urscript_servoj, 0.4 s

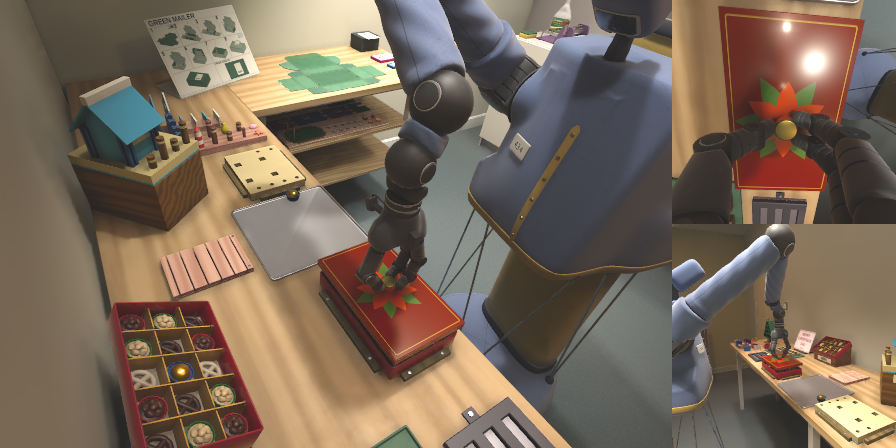R joints 131 3 -116 114 -52 28 8, 576 156 102, 0 1 -100, -97 -23 0, 19, tips 0 -21 176, 15 20 178, -15 20 178. Torso joints 499. Base. Camera 855 599 674, -26 -71 -65, -95 31 5
servoj([2.2866, 0.0562, -2.0202, 1.9959, -0.9055, 0.4882, 0.1428])
rq_move(223)
set_thumb([0.000, -0.021, 0.176])
set_index([0.015, 0.020, 0.178])
set_middle([-0.015, 0.020, 0.178])
set_torso([0.499])
set_base([0.000, 0.000, 0.0000])

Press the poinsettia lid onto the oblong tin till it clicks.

servoj([2.2825, 0.0535, -2.0231, 1.9890, -0.9071, 0.4968, 0.1378])
rq_move(248)
set_thumb([0.000, 0.000, 0.166])
set_index([0.015, 0.003, 0.172])
set_middle([-0.015, 0.003, 0.172])
set_base([0.000, 0.000, -0.0003])
